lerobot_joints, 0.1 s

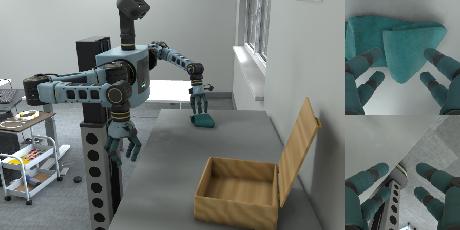R joints 92 143 -89 141 -89 93 -48, 169 -466 142, 0 0 -100, -70 -71 0, 33, tips 19 -25 131, 19 25 131, -19 24 131, -19 -24 131. L joints 83 99 -101 138 -95 60 -23, 333 281 68, 16 -27 -95, 46 -83 32, 51, tips 19 34 132, 19 -33 131, -19 -34 132, -19 33 132. Torso joints 664. Base. Camera 530 -1436 639, -19 93 -32, 98 19 -1
{"right_j1.pos": 91.9, "right_j2.pos": 143.3, "right_j3.pos": -88.6, "right_j4.pos": 140.5, "right_j5.pos": -89.0, "right_j6.pos": 92.8, "right_j7.pos": -48.3, "right_grip.pos": 30, "right_thumb_x.pos": 19.0, "right_thumb_y.pos": -24.6, "right_thumb_z.pos": 131.1, "right_index_x.pos": 18.6, "right_index_y.pos": 24.5, "right_index_z.pos": 131.1, "right_middle_x.pos": -18.6, "right_middle_y.pos": 24.0, "right_middle_z.pos": 130.6, "right_ring_x.pos": -18.6, "right_ring_y.pos": -24.2, "right_ring_z.pos": 131.0, "left_j1.pos": 83.2, "left_j2.pos": 98.6, "left_j3.pos": -100.9, "left_j4.pos": 137.7, "left_j5.pos": -95.4, "left_j6.pos": 60.3, "left_j7.pos": -23.0, "left_grip.pos": 46, "left_thumb_x.pos": 18.5, "left_thumb_y.pos": 34.3, "left_thumb_z.pos": 131.7, "left_index_x.pos": 18.6, "left_index_y.pos": -32.7, "left_index_z.pos": 131.3, "left_middle_x.pos": -18.6, "left_middle_y.pos": -33.5, "left_middle_z.pos": 131.6, "left_ring_x.pos": -18.6, "left_ring_y.pos": 33.3, "left_ring_z.pos": 131.6, "t1.pos": 664.3, "forward.pos": 0.0, "left.pos": 0.0, "turn_left.pos": 0.0}

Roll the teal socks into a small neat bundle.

{"right_j1.pos": 91.9, "right_j2.pos": 143.2, "right_j3.pos": -88.6, "right_j4.pos": 140.5, "right_j5.pos": -89.0, "right_j6.pos": 92.8, "right_j7.pos": -48.3, "right_grip.pos": 30, "right_thumb_x.pos": 19.0, "right_thumb_y.pos": -25.4, "right_thumb_z.pos": 131.2, "right_index_x.pos": 18.6, "right_index_y.pos": 24.4, "right_index_z.pos": 131.1, "right_middle_x.pos": -18.6, "right_middle_y.pos": 24.6, "right_middle_z.pos": 130.7, "right_ring_x.pos": -18.6, "right_ring_y.pos": -24.5, "right_ring_z.pos": 131.0, "left_j1.pos": 85.9, "left_j2.pos": 85.8, "left_j3.pos": -96.0, "left_j4.pos": 136.9, "left_j5.pos": -96.5, "left_j6.pos": 76.7, "left_j7.pos": -15.1, "left_grip.pos": 57, "left_thumb_x.pos": 18.7, "left_thumb_y.pos": 39.5, "left_thumb_z.pos": 130.8, "left_index_x.pos": 18.6, "left_index_y.pos": -39.6, "left_index_z.pos": 130.7, "left_middle_x.pos": -18.6, "left_middle_y.pos": -39.9, "left_middle_z.pos": 131.0, "left_ring_x.pos": -18.6, "left_ring_y.pos": 40.2, "left_ring_z.pos": 131.1, "t1.pos": 664.3, "forward.pos": 0.0, "left.pos": -0.1, "turn_left.pos": 0.0}
